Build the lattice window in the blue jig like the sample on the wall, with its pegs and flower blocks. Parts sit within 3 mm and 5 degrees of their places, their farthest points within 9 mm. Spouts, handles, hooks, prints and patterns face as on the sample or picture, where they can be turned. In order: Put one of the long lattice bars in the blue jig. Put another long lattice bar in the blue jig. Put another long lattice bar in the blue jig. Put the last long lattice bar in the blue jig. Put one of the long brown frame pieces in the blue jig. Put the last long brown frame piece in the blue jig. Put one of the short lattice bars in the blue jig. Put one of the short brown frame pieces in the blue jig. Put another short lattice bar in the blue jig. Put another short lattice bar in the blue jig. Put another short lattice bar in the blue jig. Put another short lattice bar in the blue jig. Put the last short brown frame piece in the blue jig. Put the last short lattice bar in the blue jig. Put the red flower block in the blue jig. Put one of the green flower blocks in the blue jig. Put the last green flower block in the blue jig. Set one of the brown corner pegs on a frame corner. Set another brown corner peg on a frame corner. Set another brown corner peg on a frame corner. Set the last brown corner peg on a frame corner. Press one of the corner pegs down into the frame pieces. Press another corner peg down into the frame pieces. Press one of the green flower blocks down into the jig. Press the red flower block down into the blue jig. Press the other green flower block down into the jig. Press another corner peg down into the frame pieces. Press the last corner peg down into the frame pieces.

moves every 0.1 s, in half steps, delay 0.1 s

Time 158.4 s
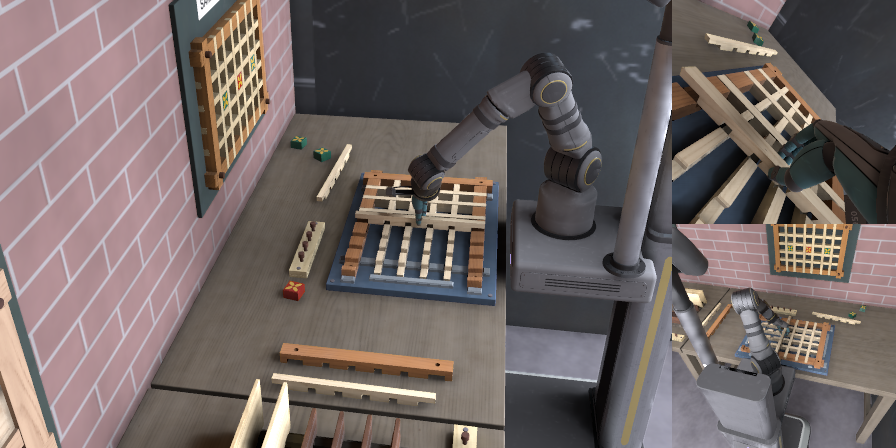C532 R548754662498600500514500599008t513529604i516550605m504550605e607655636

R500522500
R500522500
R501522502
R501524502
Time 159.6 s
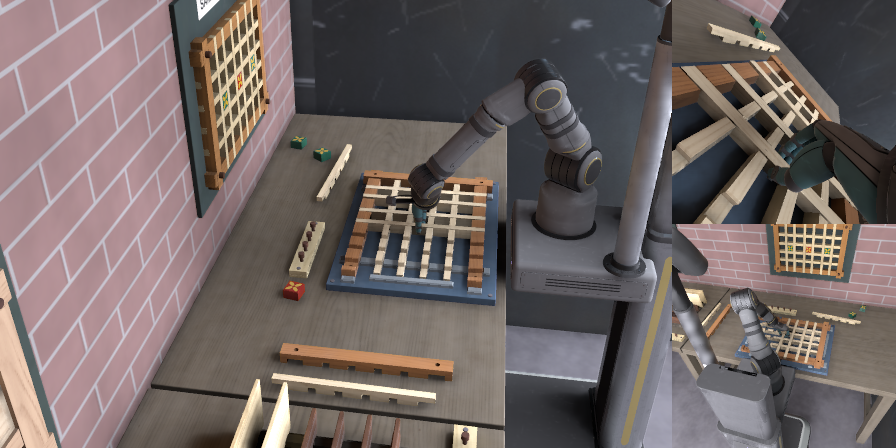C532 R548759662498600500514500599008t513529604i516549605m504550604e604658634

hold
R502510500
hold
R502510500t503532483i500480491m500489496
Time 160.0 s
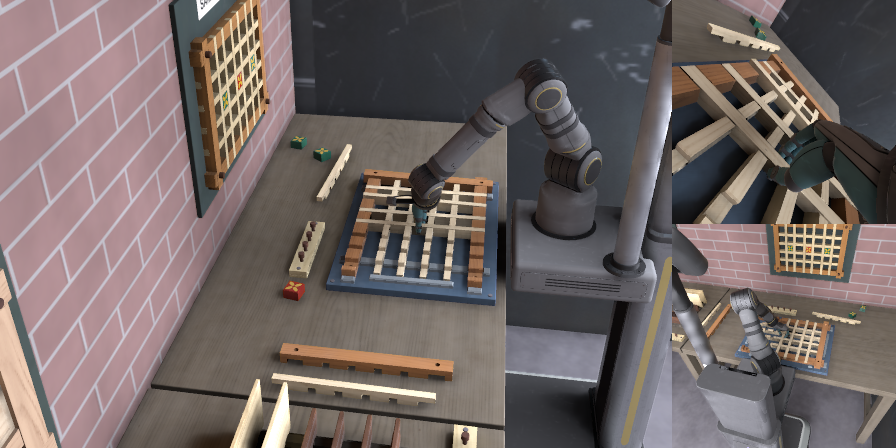C532 R549759662498600500514500599008t513529604i516549605m504549604e604657634

hold
Rt502525488i500484493m500492497
R500508500t500509497i499494498m500497499
R500506500t500499500i499500500m500500499
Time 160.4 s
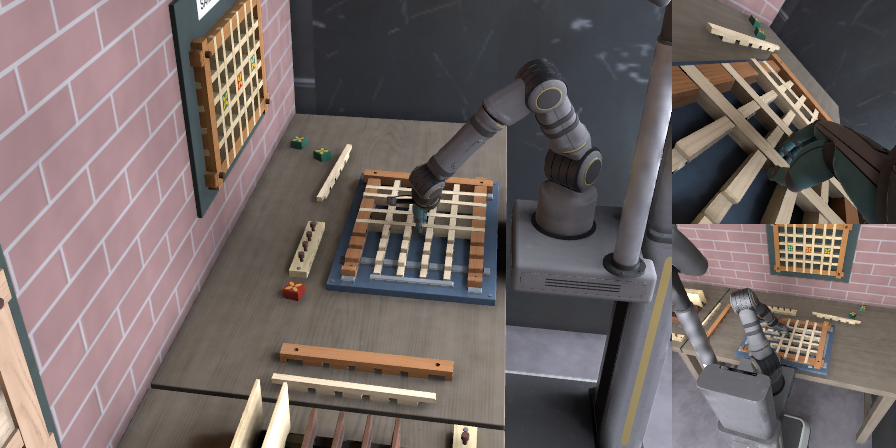C532 R549759662498600500514500599009t514528604i518550605m504550605e604657634

R500504500500500500500t500499500i499501500m500501499
Rt500499500i499502500m500502500
Rt500498500i499502500m500502500
Rt500496500i499504500m500504500
hold
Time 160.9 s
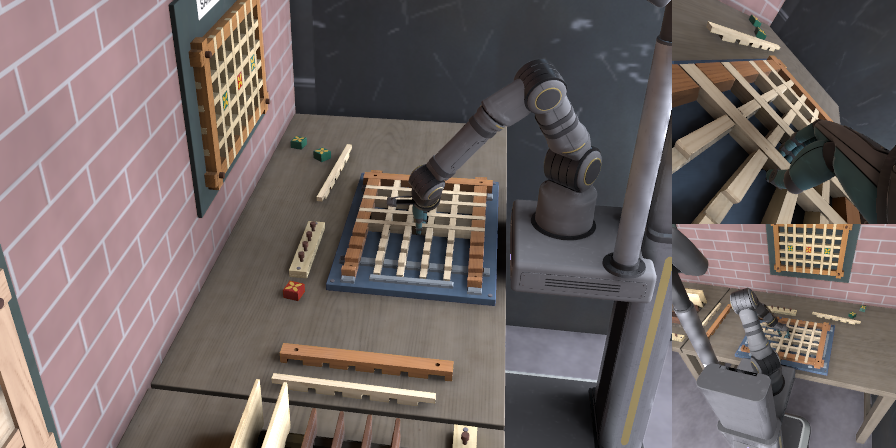C532 R549760662498600500514500599014t513526604i517552605m504552605e604658634

R500498502t500497500i500502500m500502500
R500490502
R500480502i501500500m499501501
R499462504t499500500i501501500
